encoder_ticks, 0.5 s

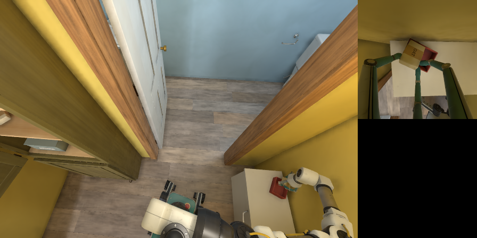R joints 54 73 -82 61 -95 57 6, 447 -650 624, -1 -15 -99, -97 24 -2, 40, tips 0 -56 201, 10 6 199, -9 7 199. Torso joints 310. Base. Camera 95 9 1817, 45 17 -88, 33 -94 -1
2667,2879,1113,2744,963,2699,2112,40,0,-56,201,10,6,199,-9,7,199,310,0,0,2048

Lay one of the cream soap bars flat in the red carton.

2628,2844,1119,2677,1016,2661,2050,25,0,-42,200,8,-3,197,-7,-2,197,310,0,0,2048
